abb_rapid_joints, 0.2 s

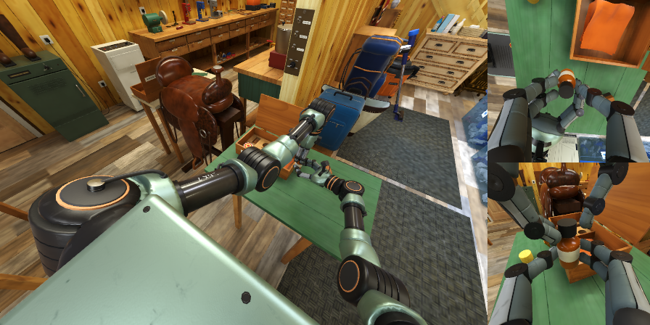R joints 37 -13 41 69 -59 -3, 654 108 170, 33 91 -26, 94 -34 0, 26, tips 0 -22 145, 12 21 146, -12 22 146. L joints 59 -13 41 -8 -101 -167, 659 115 216, 1 0 -100, 100 6 1, 30, tips 0 24 145, 12 -24 146, -12 -23 146. Torso joints 749. Base. Camera 107 55 758, 53 36 -77, 57 -82 1
T_ROB_R: MoveAbsJ [37.0,-12.6,41.2,68.7,-59.1,-3.3], vmax, fine, tool0;
T_ROB_R: g_MoveTo 26.2;
T_ROB_R: Set_thumb [0.0,-21.9,145.0];
T_ROB_R: Set_index [11.5,21.2,145.9];
T_ROB_R: Set_middle [-11.5,21.6,145.8];
T_ROB_L: MoveAbsJ [59.2,-13.3,41.5,-7.5,-101.3,-166.8], vmax, fine, tool0;
T_ROB_L: g_MoveTo 30.1;
T_ROB_L: Set_thumb [0.0,23.8,145.1];
T_ROB_L: Set_index [11.5,-23.6,146.2];
T_ROB_L: Set_middle [-11.5,-23.3,146.2];
Set_torso [748.9];
Set_base [0.0,0.0,0.0];

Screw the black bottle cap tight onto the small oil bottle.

T_ROB_R: MoveAbsJ [37.0,-12.6,41.3,68.7,-59.1,-3.3], vmax, fine, tool0;
T_ROB_R: g_MoveTo 11.7;
T_ROB_R: Set_thumb [0.0,2.2,134.9];
T_ROB_R: Set_index [11.5,2.6,139.2];
T_ROB_R: Set_middle [-11.5,1.3,138.2];
T_ROB_L: MoveAbsJ [58.8,-13.4,42.1,-7.8,-101.5,-145.8], vmax, fine, tool0;
T_ROB_L: Set_thumb [0.0,23.9,145.1];
T_ROB_L: Set_index [11.5,-23.0,146.2];
T_ROB_L: Set_middle [-11.5,-22.9,146.2];
Set_base [0.0,0.2,0.0];
